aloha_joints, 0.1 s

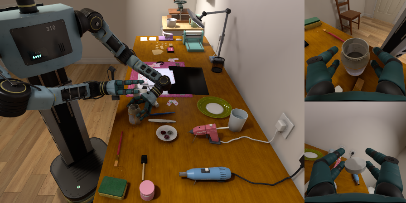R joints 72 -3 -116 96 142 78 -4, 448 203 292, 81 56 17, 42 -76 49, 47, tips 19 -32 131, 19 31 131, -19 32 131, -19 -32 131. L joints -4 36 0 82 97 -96 -16, 350 247 68, -12 -88 -46, -99 14 0, 78, tips 18 47 131, 19 -47 131, -19 -47 131, -19 47 131. Torso joints 745. Camera 949 -197 711, -57 54 -61, 69 72 -1
[-0.066, 0.627, -0.002, 1.423, 1.688, -1.679, -0.274, 0.70, 0.018, 0.047, 0.131, 0.019, -0.047, 0.131, -0.019, -0.047, 0.131, -0.019, 0.047, 0.131, 1.260, -0.056, -2.033, 1.669, 2.475, 1.362, -0.077, 0.42, 0.019, -0.032, 0.131, 0.019, 0.031, 0.131, -0.019, 0.032, 0.131, -0.019, -0.032, 0.131, 0.745]

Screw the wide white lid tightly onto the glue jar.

[-0.065, 0.653, 0.023, 1.430, 1.712, -1.707, -0.263, 0.72, 0.018, 0.048, 0.131, 0.019, -0.048, 0.131, -0.019, -0.048, 0.131, -0.019, 0.048, 0.131, 1.260, -0.057, -2.033, 1.668, 2.475, 1.362, -0.077, 0.42, 0.019, -0.032, 0.131, 0.019, 0.032, 0.131, -0.019, -0.008, 0.116, -0.019, 0.008, 0.116, 0.745]
